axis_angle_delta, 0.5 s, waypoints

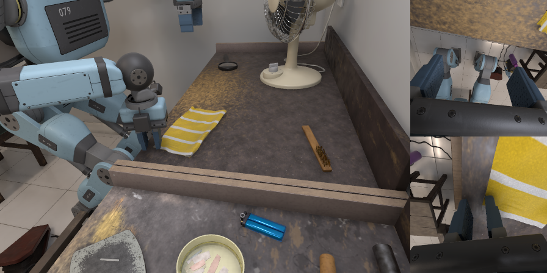R 555 -409 17, 0 0 -100, 95 30 0, 22. L 563 -32 211, 0 0 -100, 0 -100 0, 94. Camera 836 -865 357, -25 80 -55, 96 25 -8

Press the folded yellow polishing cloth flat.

right position: -0.2 -0.1 1.1; rotation: -0.27 -0.96 0.00 0.1
left position: 0.0 0.0 0.0
